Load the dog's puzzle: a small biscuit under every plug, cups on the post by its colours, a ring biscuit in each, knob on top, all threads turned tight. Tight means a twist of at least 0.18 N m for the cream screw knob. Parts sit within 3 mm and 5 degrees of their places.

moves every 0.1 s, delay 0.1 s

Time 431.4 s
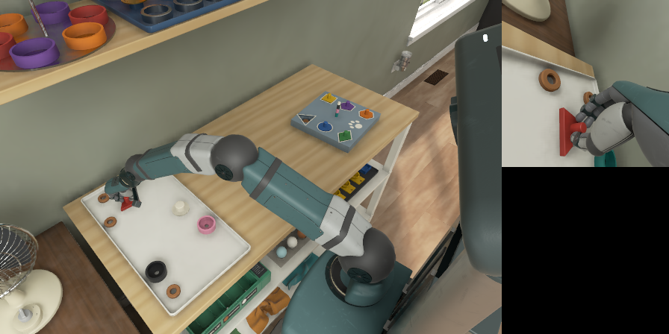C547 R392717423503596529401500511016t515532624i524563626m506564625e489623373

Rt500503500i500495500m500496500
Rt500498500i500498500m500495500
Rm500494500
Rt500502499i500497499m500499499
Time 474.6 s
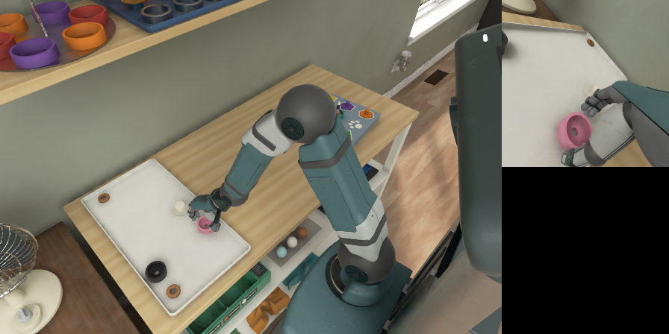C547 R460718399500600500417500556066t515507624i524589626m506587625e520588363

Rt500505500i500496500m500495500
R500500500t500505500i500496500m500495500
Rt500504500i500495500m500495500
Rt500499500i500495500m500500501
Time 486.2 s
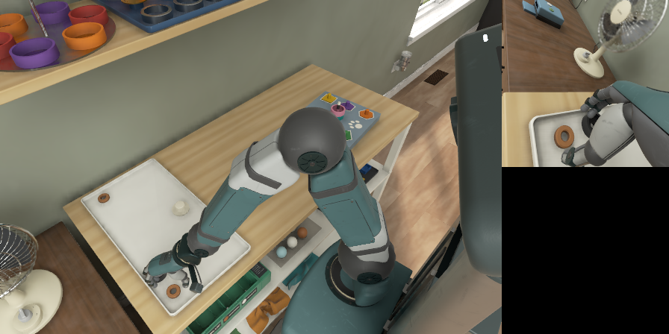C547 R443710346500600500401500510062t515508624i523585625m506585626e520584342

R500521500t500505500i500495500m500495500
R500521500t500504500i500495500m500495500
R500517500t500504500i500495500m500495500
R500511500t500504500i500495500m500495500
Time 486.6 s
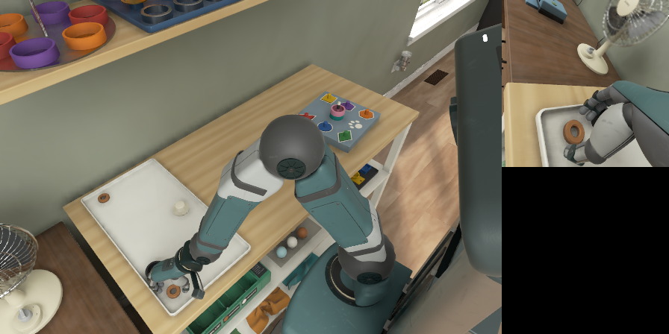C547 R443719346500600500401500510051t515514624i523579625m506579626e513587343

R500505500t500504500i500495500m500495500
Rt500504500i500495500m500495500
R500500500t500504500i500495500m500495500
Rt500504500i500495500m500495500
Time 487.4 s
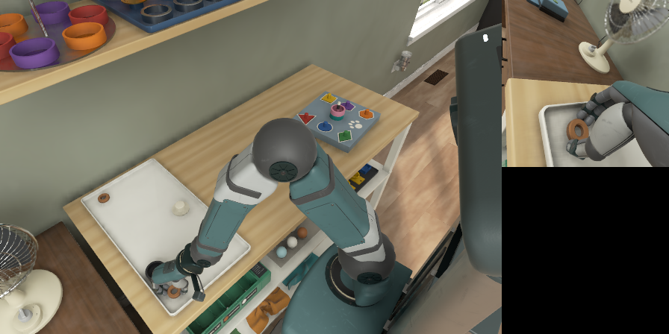C547 R443721346500600500401500510033t515520625i524568626m506568626e511589343

Rt501508499i500498499m500498499
hold
Ri500497500m500497499
Rm500496499
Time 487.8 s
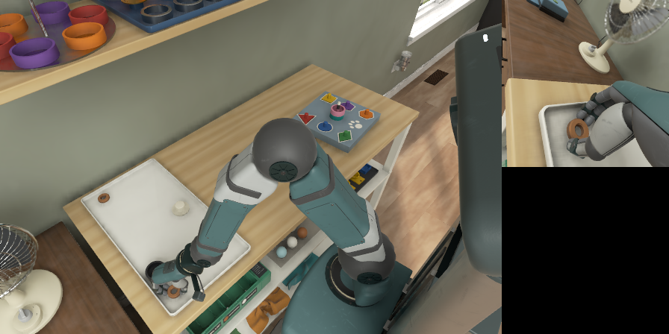C547 R443721346500600500401500510031t515522624i524568625m506568626e511589343

R501498501t500506499i499496499
R504492508500502500500
R509486517500505500500
R516484530500508500500
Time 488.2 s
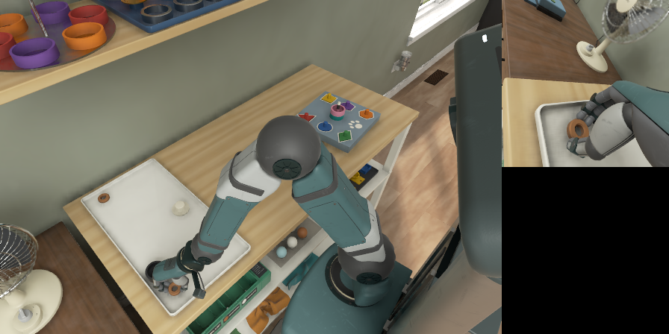C547 R444719348500600500401500512030t516522624i523567625m506567625e512588344

R522485541500511500500
R525488547500513500500
R526491550500514500500
R526492552500515499500t500507499i500497500m500497499
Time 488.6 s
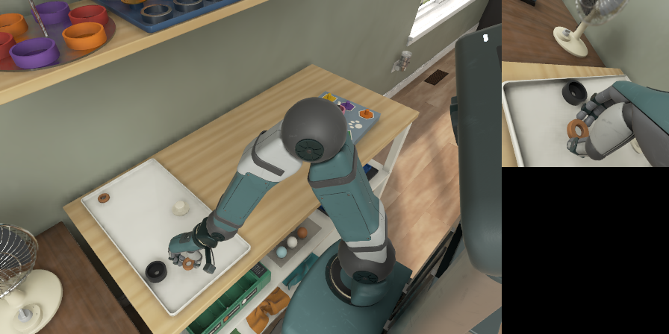C547 R453713365499600500404499529029t515523624i523567625m506567625e522583348

R527493552500515499500
R527494553501515500500
R528495553501515500500
R528495553500515499500
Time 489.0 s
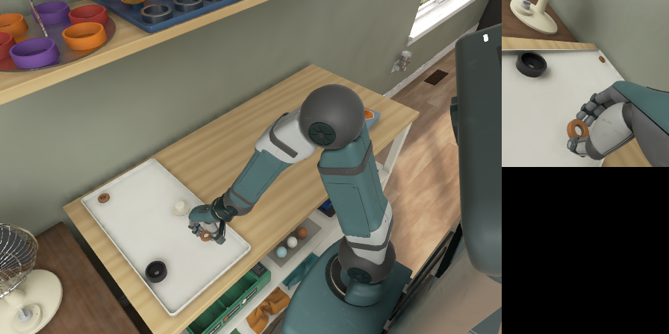C547 R464710386499600500413499549028t515523624i524567626m506567625e529581353

R528495553500515499500
R528494553501515500500
R529494552501515500500
R530494552501514500500
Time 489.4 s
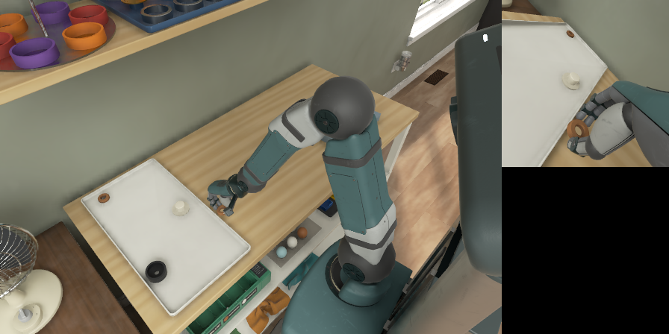C547 R475707407499600500426500567028t515524624i524567626m506567625e534581358

R531495552501514499500
R532495551500514499500
R532494551500513500500
R533494550501513500500
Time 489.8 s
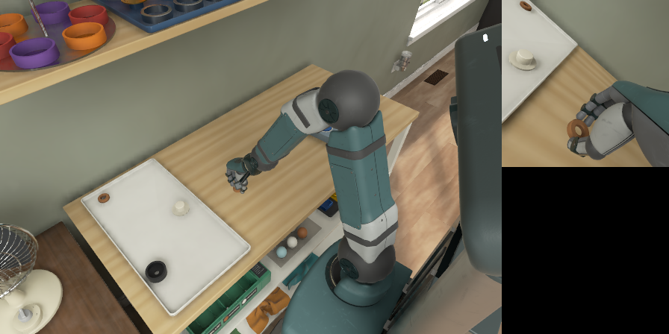C547 R487705428500600499442500581028t515524624i524567626m506567625e537581364

R534494549501512500500
R535494548500512499500
R536494548500512499500
R536494547501511500500
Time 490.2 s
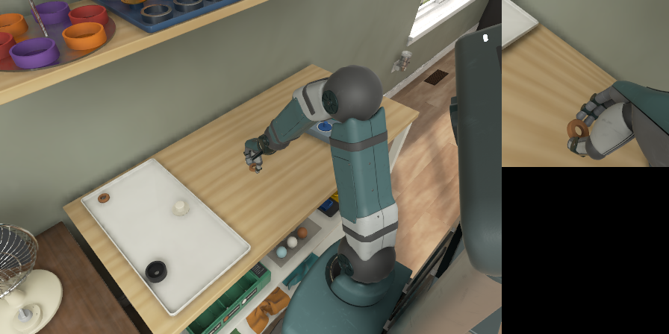C547 R500702448500600499457501590028t515524624i524567626m506567625e541583371

R537494546501511500500
R538494544500510500500
R539493544501510500500
R540493543501509500500
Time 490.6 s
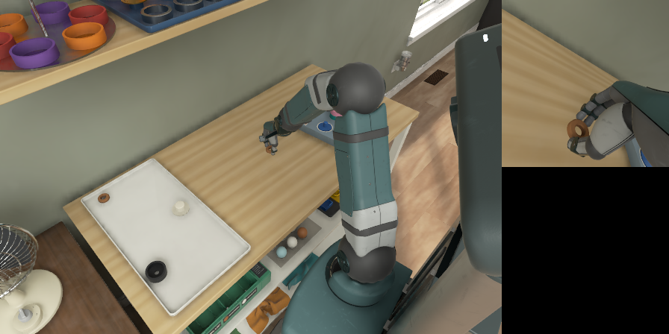C547 R515700467500600499472501596028t515524624i524567626m506567625e545586378

R540494542500509499500
R541494540500509500500
R542493539501509500500
R543493538501508500500
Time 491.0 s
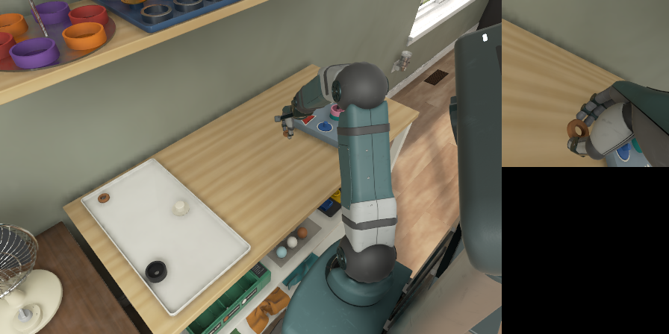C547 R532697485500600499486501599028t515524624i524567626m506567625e549590387

R543493537500508500500
R544493537500508500500
R544493536501507500500
R544494535501507500500
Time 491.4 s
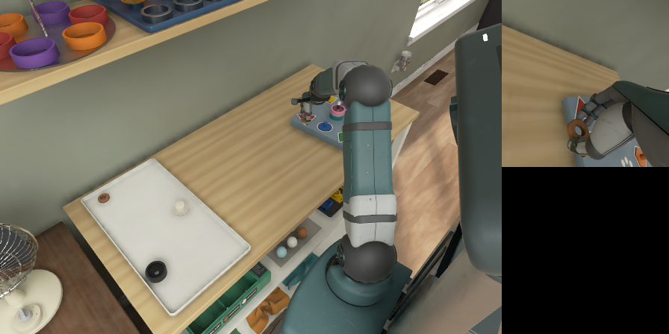C547 R549694501500600499498501600028t515524624i524567626m506567625e555596395

R544494535501507500500
R544494536501507500500
R543495536501506500500
R542498535500506500500
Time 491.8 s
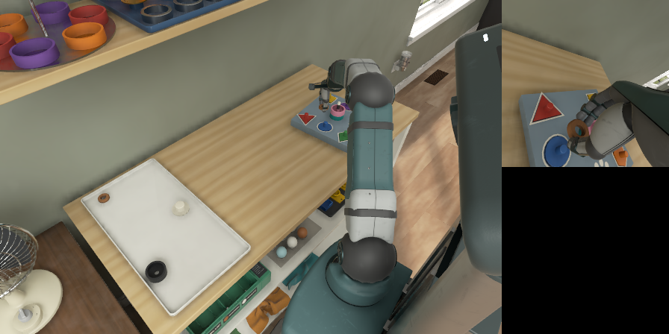C547 R568691517500600500509500600028t515524624i524567626m506567625e562606404

R540501532500505500500
R531505525501504499500
R520507516
R510505508
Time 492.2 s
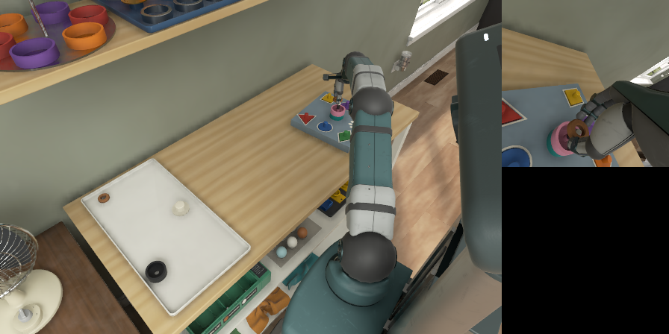C547 R582693529500600499515501599028t515524624i524567626m506567625e568621414

R504501503501501500500t499506499i500497499
hold
hold
hold
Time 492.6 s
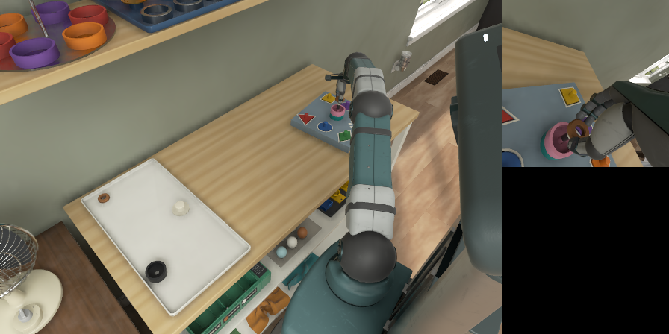C547 R584693530500600500516500599028t515524624i524566625m506567625e569625415

hold
R500502500
R500505500
R500512500
R500517500
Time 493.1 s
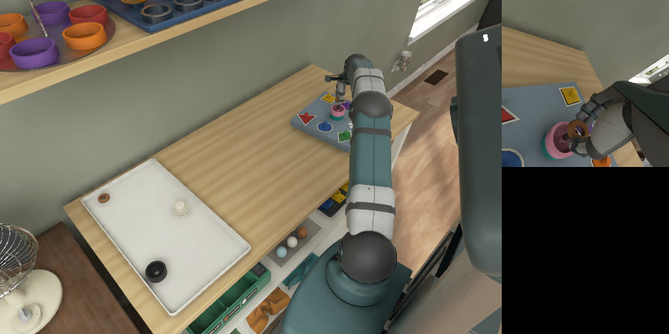C547 R584695530500600500516500599028t514524624i524566625m506567625e569625415

R500519500
R500517499
R500510499
R500503500
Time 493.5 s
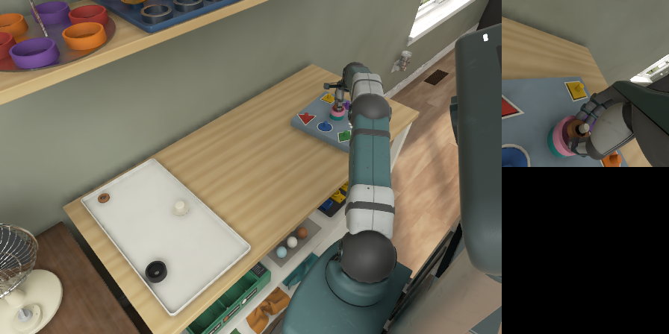C547 R584703530500600500516500599028t514524624i524566625m506567625e570628416

hold
Rt501506499
Rt501504499
R500500500t500501500i500499500m500499500
R500501500t500499500i500501500m500501500
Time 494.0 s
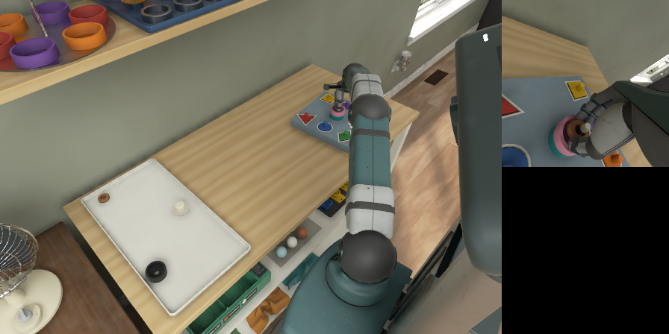C547 R584703530500600500516500599028t515524624i524566625m506567625e570628416

Rt500497500i500504500m500504500
Rt500495500i500506500m500506500
Rt500484500i500518500m500518500
R499499499t500477500i500526500m500525500
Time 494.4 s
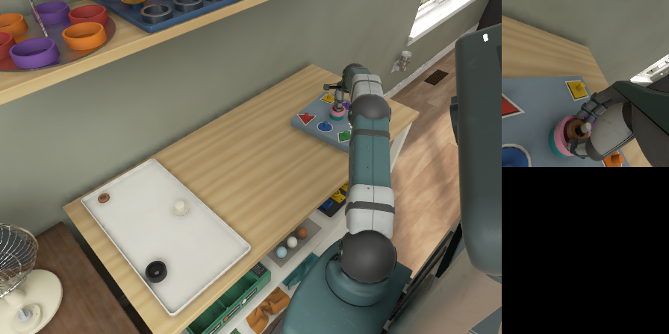C547 R584703530500600500516500599034t515521624i524569625m506570625e570628417

R493493494500499500500
R485487487500498500500
R474487477500497500500t501497500
R465492470500496501500
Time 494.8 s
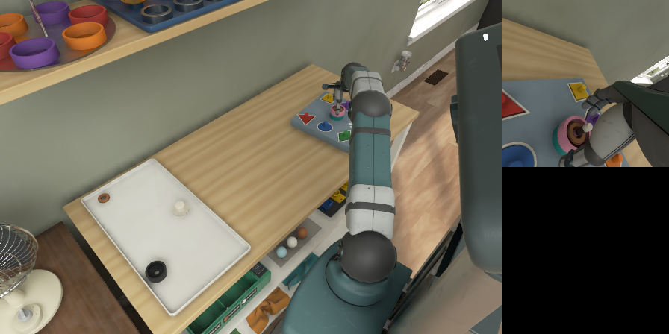C547 R581700528500600500515500599080t515499625i524594625m506594625e568623414

R460496466500496501500
R458498465500495501500
R457500464499494501500
R457501464499494501500
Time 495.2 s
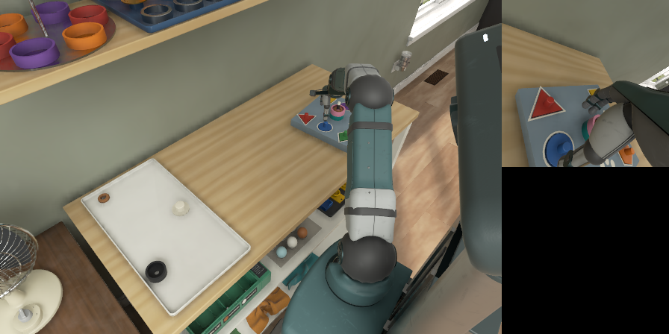C547 R565698514499600501508499600081t515499625i524595625m506595625e562607405

R457501465499494501500
R458502465499494501500
R458502465499493501500
R457502464499493501500
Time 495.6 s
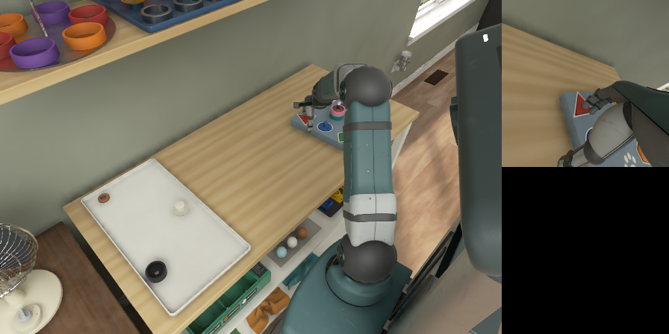C547 R547699498498600501499499600081t515499625i524595625m506595625e555597396

R457502464500493501500
R458502463500493501500
R459502463499492501500
R459502462499492501500
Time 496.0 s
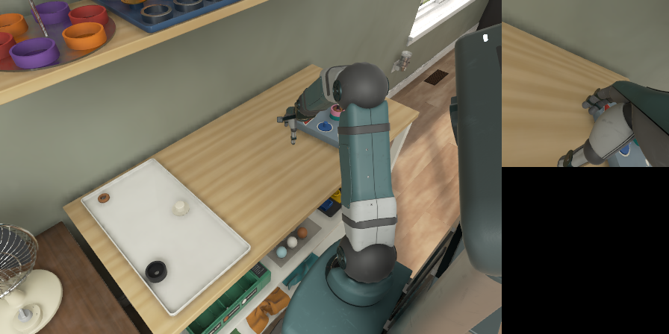C547 R530699482497600501488499599081t515499625i524595625m506595625e549591387

R459502461499491501500
R459502461499491501500
R460502461499491501500
R461502461499491501500
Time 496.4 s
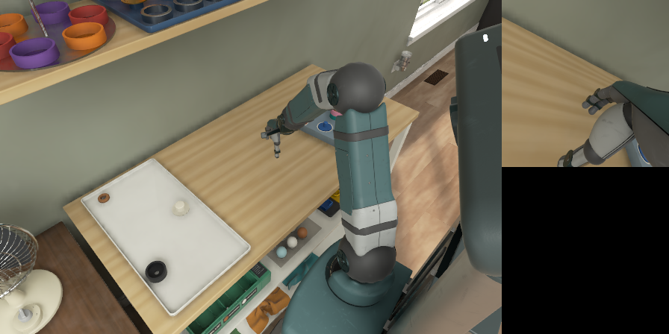C547 R513700466496600499476500597081t515499625i524595625m506595625e545586379

R461502459499490501500
R461502458500489501500
R461502458499489501500
R462501458499489501500
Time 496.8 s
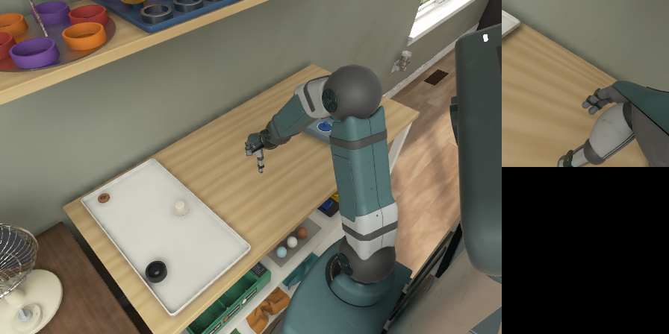C547 R498701449495600499462499592081t515499625i524595625m506595625e541583372

R463502457499489501500
R463502456499489501500
R463502456499488501500
R463502456499488501500
